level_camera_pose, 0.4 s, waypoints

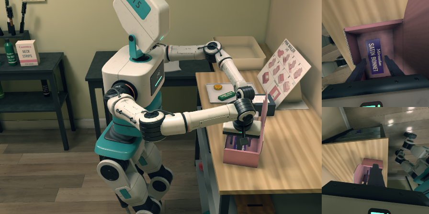R 285 831 1058, 11 91 41, -97 0 25, 0. L 347 985 1284, 0 100 0, 97 0 -25, 70. Base. Camera 1031, -1 52 85, 100 3 0
R571708515511591541403500525000 L587746571500600500597500475070 B500500500

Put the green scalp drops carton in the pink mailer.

L587729581500600500595500469058
